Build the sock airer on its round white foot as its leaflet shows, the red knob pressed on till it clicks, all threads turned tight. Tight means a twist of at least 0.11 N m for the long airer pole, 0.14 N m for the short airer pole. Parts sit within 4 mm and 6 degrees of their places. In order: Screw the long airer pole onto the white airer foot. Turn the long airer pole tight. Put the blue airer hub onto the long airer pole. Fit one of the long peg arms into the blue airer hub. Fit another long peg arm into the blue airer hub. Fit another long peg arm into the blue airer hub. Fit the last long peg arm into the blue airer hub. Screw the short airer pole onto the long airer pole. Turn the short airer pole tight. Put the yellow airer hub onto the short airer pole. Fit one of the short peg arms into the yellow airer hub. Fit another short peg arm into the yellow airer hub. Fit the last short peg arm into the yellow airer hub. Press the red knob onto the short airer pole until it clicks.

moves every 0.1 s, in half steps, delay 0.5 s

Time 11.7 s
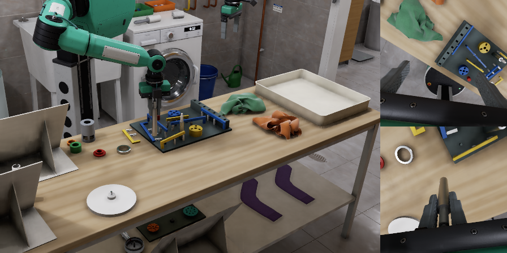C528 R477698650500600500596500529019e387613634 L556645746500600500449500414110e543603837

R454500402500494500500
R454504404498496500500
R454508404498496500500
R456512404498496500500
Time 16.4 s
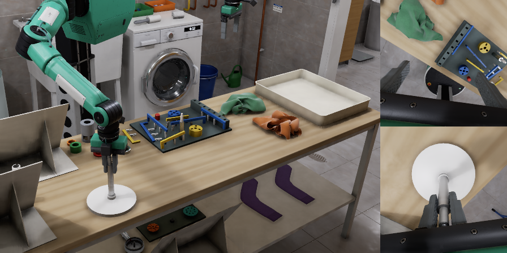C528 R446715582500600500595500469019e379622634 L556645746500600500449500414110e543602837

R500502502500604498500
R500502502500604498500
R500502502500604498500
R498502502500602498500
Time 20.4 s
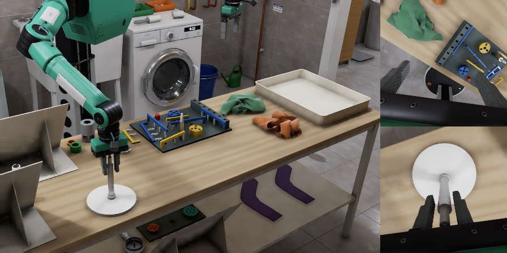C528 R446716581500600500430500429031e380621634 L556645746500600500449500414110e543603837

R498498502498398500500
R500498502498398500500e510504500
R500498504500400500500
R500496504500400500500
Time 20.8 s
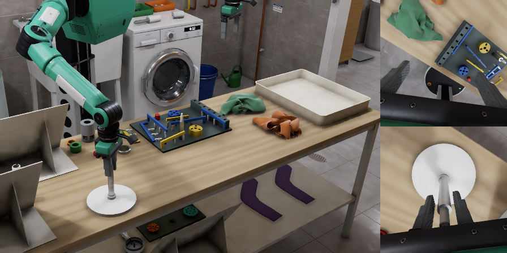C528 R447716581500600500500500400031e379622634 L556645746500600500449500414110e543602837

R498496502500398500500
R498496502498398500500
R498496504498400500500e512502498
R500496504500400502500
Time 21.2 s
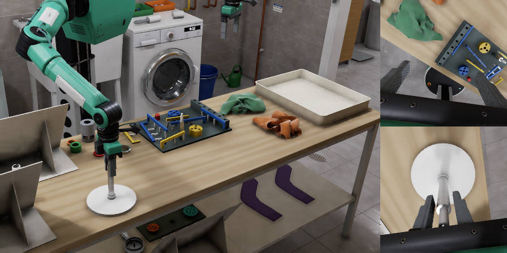C528 R447716581500600500571500430031e379623634 L556645746500600500449500414110e543602837

R500496502500406502500
R498498504500442500500
R498498504498480500500
hold
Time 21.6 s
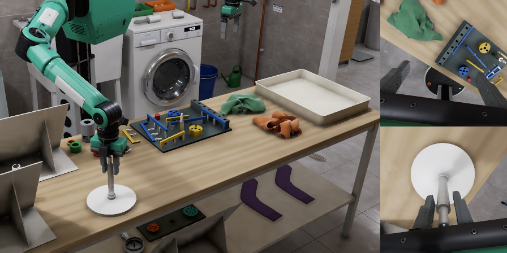C528 R446716581500600500600500500031e378623634 L556645746500600500449500414110e543602837

R500496502500500500469
hold
hold
hold
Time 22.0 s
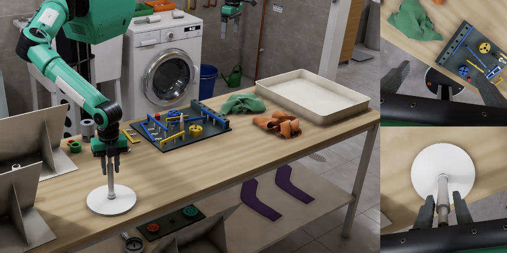C528 R446716581500600500593500536031e378624634 L556645746500600500449500414110e543602837

R500496504500508500500
R500496504500544498500
R500496504500584498500
R500496504500600498500
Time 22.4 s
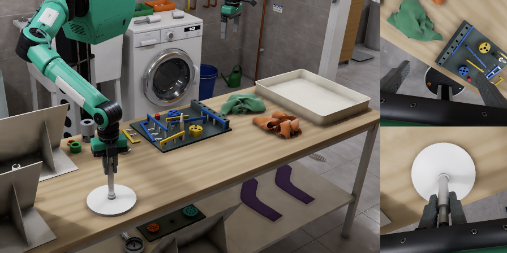C528 R446716581500600500593500536019e378624634 L556645746500600500449500414110e543602837

R500496504500602498500e516496497
R500496504500602498500
R500496504500602498500
R500496504500602498500
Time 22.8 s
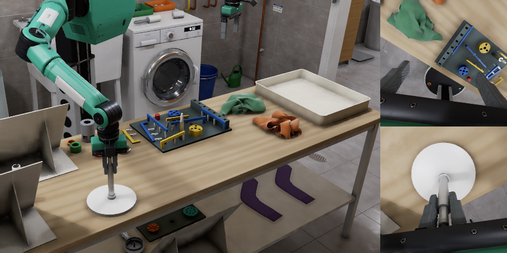C528 R446716581500600500600500493019e378624634 L556645746500600500449500414110e543602837

R500496504500602498500
R500496504500600498500
R500496504500602498500e512496500
R500496504500602498500
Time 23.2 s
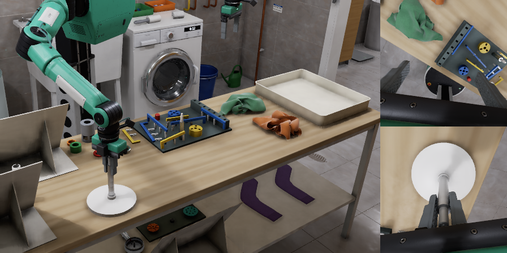C528 R446716581499600500572500431019e379622634 L556645746500600500449500414110e543602837

R500496504500602498500
R500496504500602498500
R500496504498602498500
R500496504498602498500e508498500
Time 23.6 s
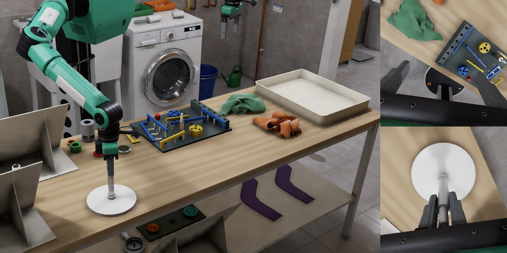C528 R446716581499600500492500400019e380622634 L556645746500600500449500414110e543602837

R500496504498602498500
R500496504498602498500
R500496504498602498500e510494500
R500496504498602498500
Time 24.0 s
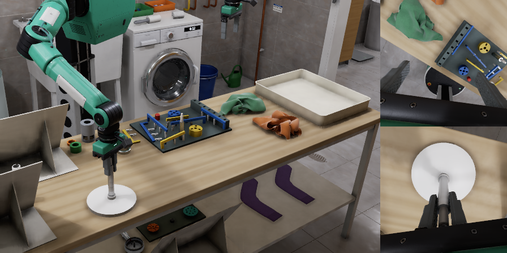C528 R446716581499600500430500428019e380621634 L556645746500600500449500414110e543602837

R500496504500602498500
R500496504500602498500
R500496504500602500500
R500496504500602500500
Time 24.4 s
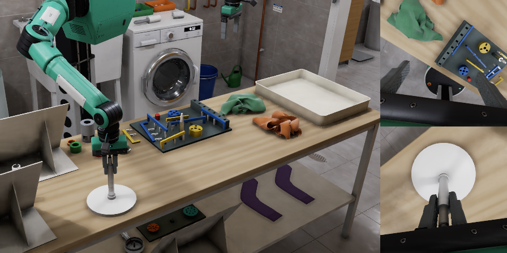C528 R446716581499600501400499499019e380620634 L556645746500600500449500414110e543602837

R500496504500602498500e512494500
R500496504500602500500
R500496504500596500500
R500496504500558500500
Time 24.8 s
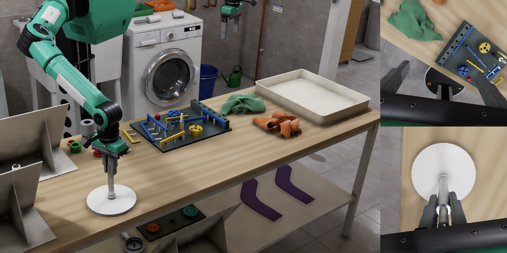C528 R446716581500600501436499577019e381620634 L556645746500600500449500414110e543602837

hold
hold
R500496504500500500500
hold
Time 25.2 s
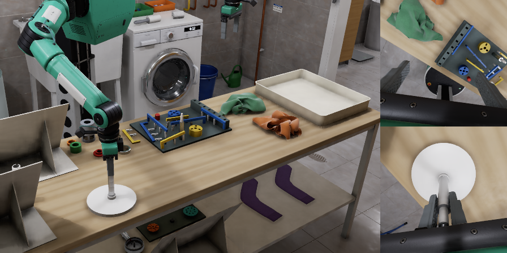C528 R446716581500600500497500600019e382618634 L556645746500600500449500414110e543603837

R500496502500500500512
hold
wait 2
R498498502500492500500
R498498502500456500500
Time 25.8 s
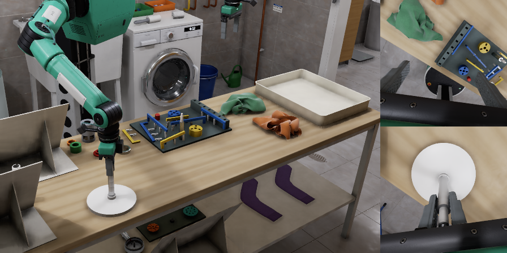C528 R446716581500600500506500600019e382618634 L556645746500600500449500414110e543603837

R498496504498418500500
R498496504498402500500
R498496504500398500500
R498498502500396500500e512506500
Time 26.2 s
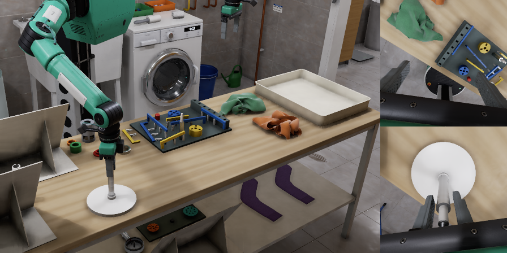C528 R447716581500600501504499600031e382618634 L556645746500600500449500414110e543603837

R500498502498398500500
R502496504498398500500
R498496504500398500500
R498496502500398500500
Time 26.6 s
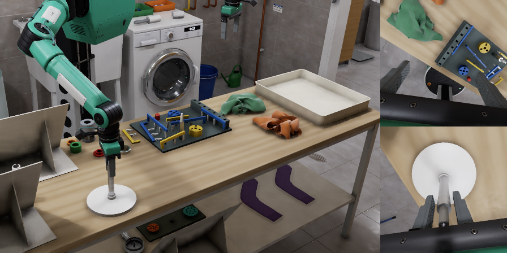C528 R447716581500600500438500579031e381620634 L556645746500600500449500414110e543603837

R498498502498398500500
R498498504498398500500e508502500
R500496504500398500500
R500494502500398500500
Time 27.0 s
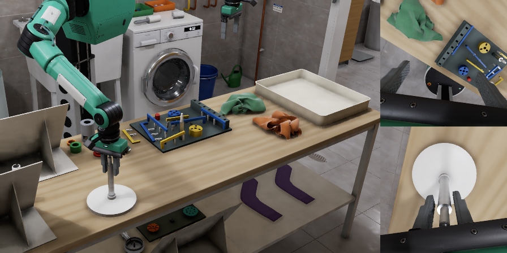C528 R447716581500600500402500521031e380620634 L556645746500600500449500414110e543602837

R498496502500398500500
R498498504500398500500
R498498504498398500500
R498496502498398500500e508502500
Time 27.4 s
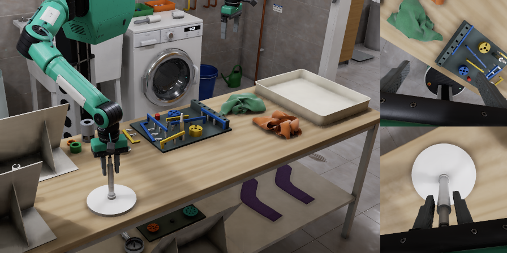C528 R447716581500600500422500437031e380621634 L556645746500600500449500414110e543602837

R500496502500398500500
R500496502500398500500
R498498504498398500500
R498496504498398500500
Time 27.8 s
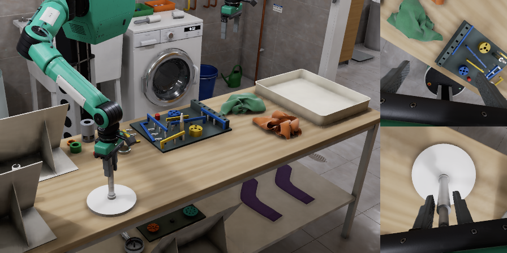C528 R447716581500600500491500400031e379622634 L556645746500600500449500414110e543602837

R498496502500398500500
R500496502500398500500e514502499
R500498504498398502500
R500496504498398502500
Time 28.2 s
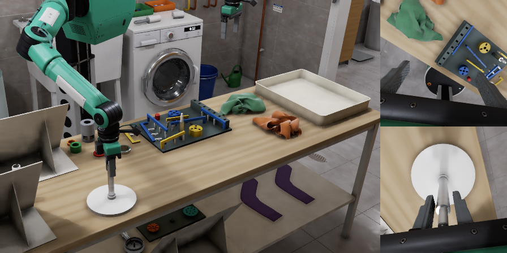C528 R447716581500600500564500423031e379623634 L556645746500600500449500414110e543603837

R498498504500406500500
R498496502500442500500
R498496502500480500500
hold
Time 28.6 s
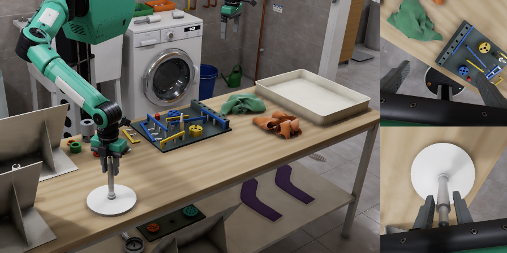C528 R447716581500600500598500481031e379623634 L556645746500600500449500414110e543603837

R500498504500500500469
hold
hold
hold
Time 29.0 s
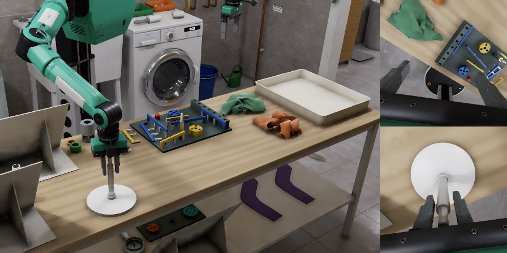C528 R446716581500600500593500536031e378624634 L556645746500600500449500414110e543603837

R500496504500508500500
R500496504500544500500
R500496504500582500500
R500496504500598500500e514498499
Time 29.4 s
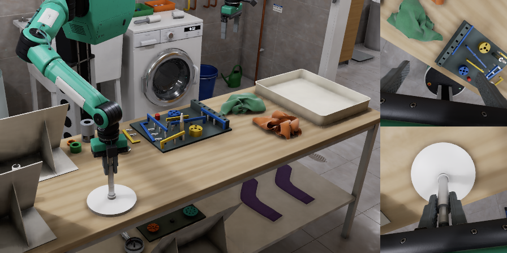C528 R447716581500600500593500537019e378624634 L556645746500600500449500414110e543603837

R500496504500602498500
R500496504500602498500
R500496504500602498500
R500496504500602498500e516496497
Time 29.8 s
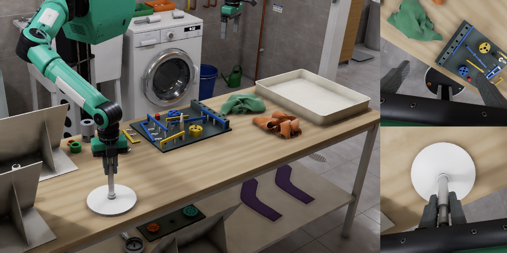C528 R446716581500600500599500513019e378624634 L556645746500600500449500414110e543603837

R500496502500602498500
R500496502500602498500
R500496502500602498500
R502496502500602498500
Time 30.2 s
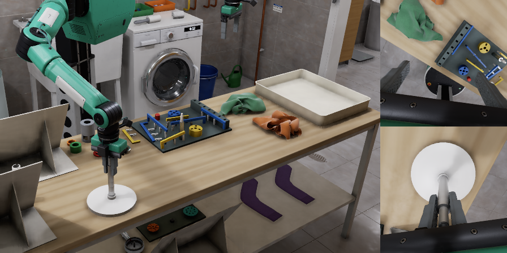C528 R446716581500600500573500432019e379623634 L556645746500600500449500414110e543602837

R502496502500604498500
R502496502500602498500e510494502
R500496502500602498500
R500496502498602498500
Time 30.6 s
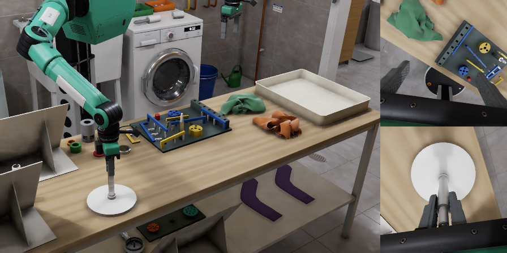C528 R446717581499600500513500401019e380622634 L556645746500600500449500414110e543603837

R500496502498602498500
R500496502500602498500
R500496502498602498500
R500496502498602498500e510494500
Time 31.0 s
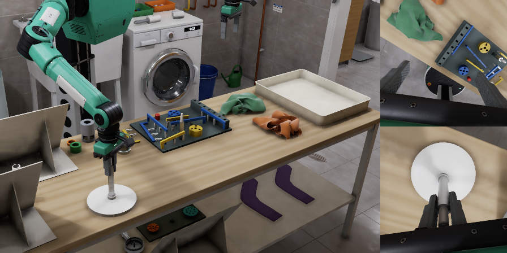C528 R446717581499600500439500421019e381621634 L556645746500600500449500414110e543603837

R500496502500602498500
R500496502498602500500
R500496502498602500500
R500496502500602498500
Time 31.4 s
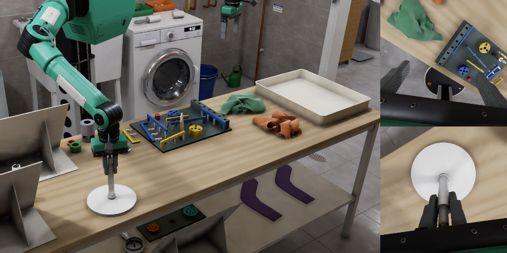C528 R446717581499600501401499488019e380621634 L556645746500600500449500414110e543603837

R500496502500602498500e514494499
R500496502500602500500
R500496502500596500500
R498496502500558498500
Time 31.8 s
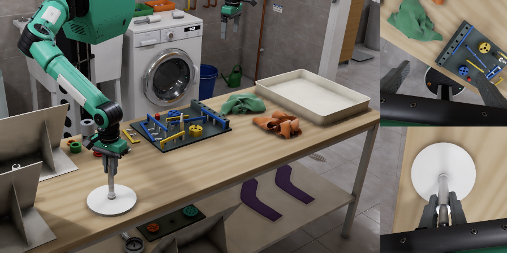C528 R447717581500600501421499562019e381620634 L556645746500600500449500414110e543602837

R498496502500518500500
hold
hold
R498496504498500500512
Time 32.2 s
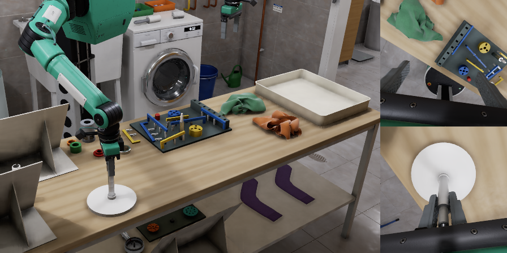C528 R447717581500600501496499600019e382618634 L556645746500600500449500414110e543602837

hold
R498496504500500500500
hold
R498498504500476500500
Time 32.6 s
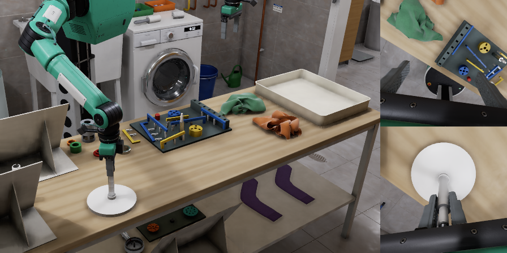C528 R447717581500600501504499600019e382618634 L556645746500600500449500414110e543602837

R500498504500434500500
R498496502500408500500
R498496502498400500500
R498498504498398500500
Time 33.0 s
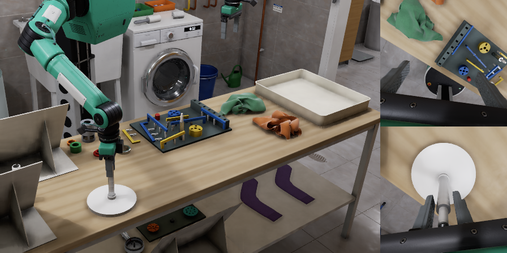C528 R446717581500600500502500600031e382618634 L556645746500600500449500414110e543602837

R498498504500398500500
R500496504500398500500e512504500
R500496504498398500500
R500496502498398500500
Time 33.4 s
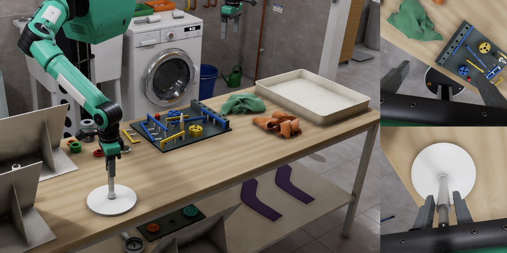C528 R446717581500600500445500584031e381619634 L556645746500600500449500414110e543602837

R498498502500400500500
R498496502500400500500
R498496502498398500500
R500496504498398500500e508504500
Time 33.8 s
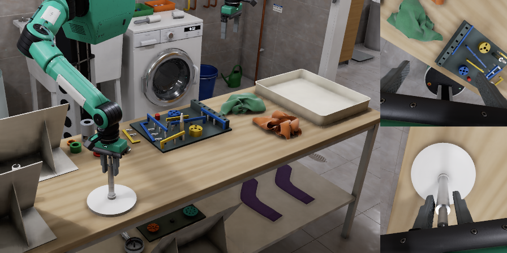C528 R447717582500600500401500510031e380620634 L556645746500600500449500414110e543602837

R498498504500398500500
R498496504500398500500
R498498502498398500500
R500496502498398500500
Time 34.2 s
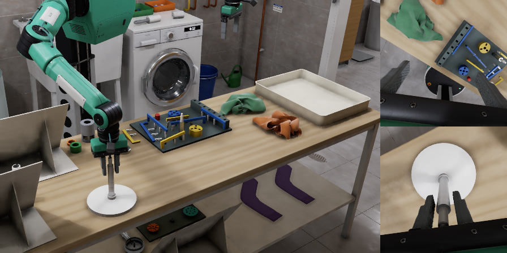C528 R446716581500600500417500445031e380622634 L556645746500600500449500414110e543602837

R498496502500398500500e512500500
R498496504500398500500
R500496504498398500500
R498498504498398502500
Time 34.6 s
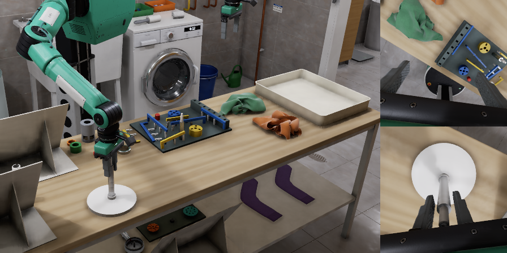C528 R446717581500600500481500402031e379622634 L556645746500600500449500414110e543602837

R498496502500400502500
R500496502500398500500
R500498502500398500500
R500498504500398500500e510500502
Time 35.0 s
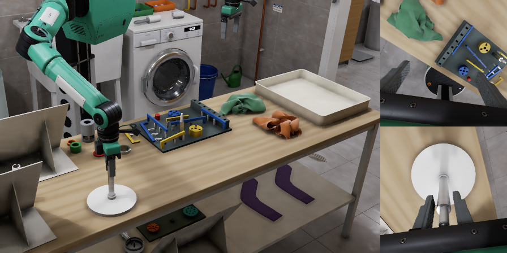C528 R446717582500600500556499417031e379622634 L556645746500600500449500414110e543603837

R500496504500398500500
R500496502498422500500
R498498502498464500500
hold
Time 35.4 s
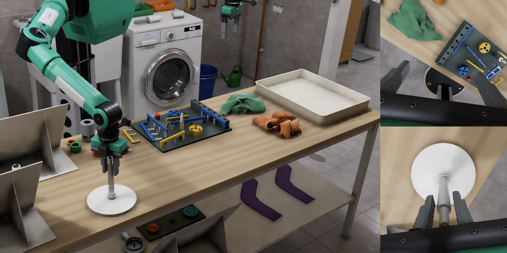C528 R446717581500600500598500481031e378624634 L556645746500600500449500414110e543603837

hold
R500496504500502500469
hold
R498496504500500500500
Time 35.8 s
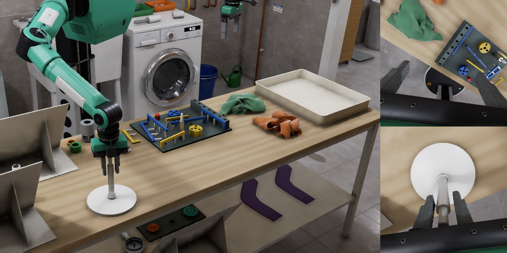C528 R446717581500600500593500536031e378624634 L556645746500600500449500414110e543602837

hold
R498496504500524500500
R498496504500566500500
R498496504502592500500
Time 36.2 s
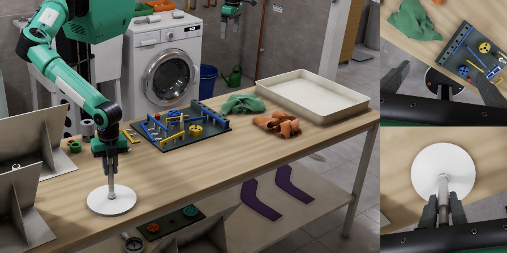C528 R446717581500600500594500535019e378624634 L556645746500600500449500414110e543602837

R500496504502600500500
R500496504500602500500
R498496504500602498500e514496497
R498496504502602498500
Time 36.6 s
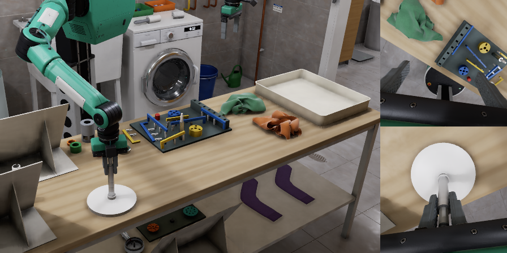C528 R446717581500600500600500503019e378624634 L556645746500600500449500414110e543602837

R498496504500602498500
R498496504500602498500
R498496502500602498500
R498496504500602498500
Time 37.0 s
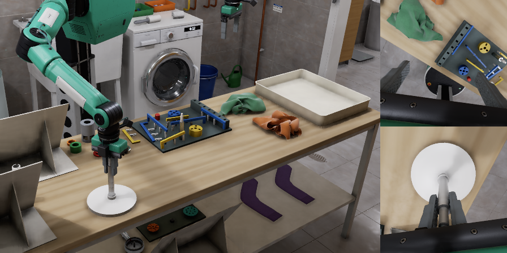C528 R446717581500600500573500431019e379623634 L556645746500600500449500414110e543602837

R500496504500602498500e512496500
R500496504500602498500
R500496504500602498500
R498496504500602498500
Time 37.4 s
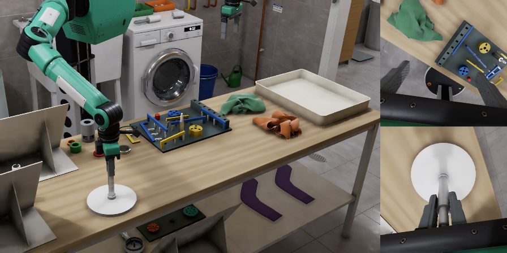C528 R446717581499600500502500400019e379623634 L556645746500600500449500414110e543602837

R498496504498602498500
R498496504498602498500e510492500
R498496504498602498500
R500496504500602498500
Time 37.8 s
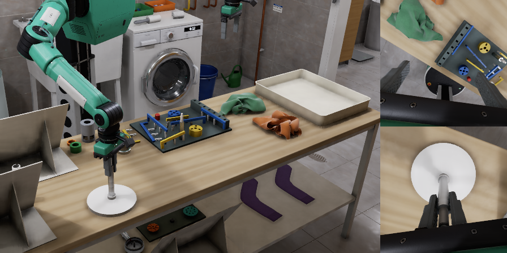C528 R446717581499600500438500421019e380622634 L556645746500600500449500414110e543603837

R500496504500602498500
R500496504500602500500
R500496504500602500500
R500496504500602498500
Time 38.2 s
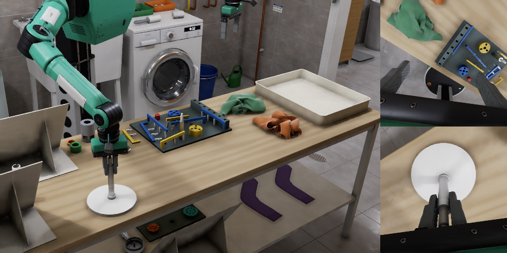C528 R446717581499600500401500489019e381620634 L556645746500600500449500414110e543602837

R500496504500602498500e512494500
R500496504500602500500
R500496504500602500500
R500496504500578498500
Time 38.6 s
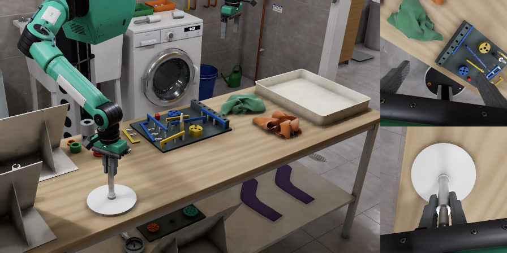C528 R446717581500600501422499562019e381620634 L556645746500600500449500414110e543602837

R500496504500536500500
hold
hold
R500496502500500500512
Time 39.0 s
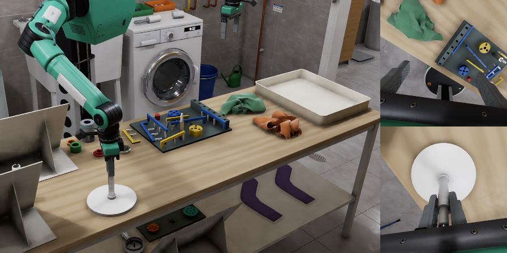C528 R446717581500600500490500599019e382619634 L556645746500600500449500414110e543603837

hold
hold
hold
R498496504500492498500
